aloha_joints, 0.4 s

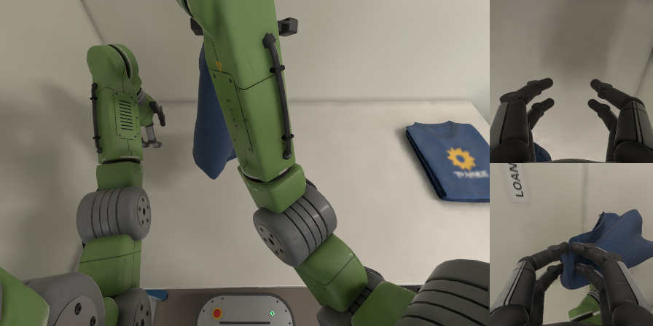R joints -39 12 88 58 88 149 -46, 536 22 499, 76 1 -65, -65 -1 -76, 0, tips 19 -10 145, 18 6 143, -18 8 143, -18 -12 146. L joints 9 5 79 34 126 141 -63, 583 275 201, 14 0 -99, 99 1 14, 57, tips 18 36 146, 18 -36 147, -18 -36 147, -18 36 147. Torso joints 706. Base. Head 0 56. Camera 105 1 741, 56 0 -83, 0 -100 0
[0.162, 0.079, 1.378, 0.599, 2.204, 2.464, -1.106, 0.45, 0.018, 0.036, 0.146, 0.018, -0.036, 0.147, -0.018, -0.036, 0.147, -0.018, 0.036, 0.147, -0.689, 0.217, 1.538, 1.013, 1.541, 2.594, -0.806, 0.00, 0.019, -0.010, 0.145, 0.018, 0.006, 0.143, -0.018, 0.008, 0.143, -0.018, -0.012, 0.146, 0.706, 0.000, 0.000, 0.000, 0.001, 0.970]

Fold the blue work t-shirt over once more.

[0.162, 0.078, 1.384, 0.592, 2.205, 2.463, -1.105, 0.45, 0.018, 0.036, 0.147, 0.018, -0.037, 0.147, -0.018, -0.037, 0.147, -0.018, 0.037, 0.147, -0.690, 0.244, 1.542, 1.030, 1.523, 2.587, -0.833, 0.00, 0.018, 0.011, 0.133, 0.018, -0.021, 0.127, -0.018, -0.020, 0.126, -0.018, 0.021, 0.125, 0.705, 0.000, 0.000, 0.000, -0.001, 0.970]
